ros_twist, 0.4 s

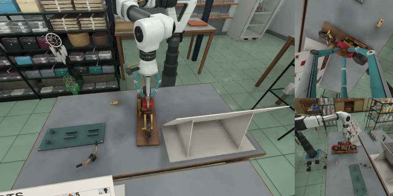R 707 -352 980, 0 0 -100, -99 13 0, 30, tips 0 -21 199, 18 10 199, -19 11 199. Base. Camera 1154 -423 1411, -71 11 -69, 15 99 0

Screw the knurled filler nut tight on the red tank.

twist: {linear: {x: 0.000, y: 0.000, z: -0.001}, angular: {x: -0.01, y: -0.02, z: 0.00}}
gripper: {position: 0.022}
thumb: {thumb_x: 0.000, thumb_y: 0.006, thumb_z: 0.000}
index: {index_x: -0.008, index_y: -0.004, index_z: 0.000}
middle: {middle_x: 0.009, middle_y: -0.005, middle_z: 0.000}
cmd_vel: {linear: {x: 0.000, y: 0.000}, angular: {z: 0.000}}
